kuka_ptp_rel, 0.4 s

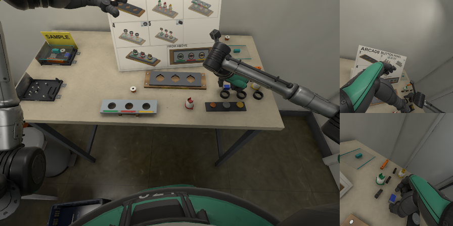R joints 45 43 -58 99 21 -109 138, 492 -297 31, 23 -3 -97, -7 -100 1, 23, tips 15 21 124, 15 73 125, 7 43 74, -9 40 66, -21 39 60. L joints 37 13 -5 106 68 -80 47, 517 42 337, -20 -91 -36, -98 19 7, 96, tips 15 12 123, 21 -106 124, 4 -106 125, -13 -107 122, -28 -104 102. Torso joints 285. Base. Camera 106 -10 523, 50 -8 -86, -14 -99 1

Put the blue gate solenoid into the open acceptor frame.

R: PTP_REL {A1 -0.63, A2 -0.58, A3 -0.40, A4 -1.27, A5 -0.97, A6 1.33, A7 0.50}
R: GRIP(22.7)
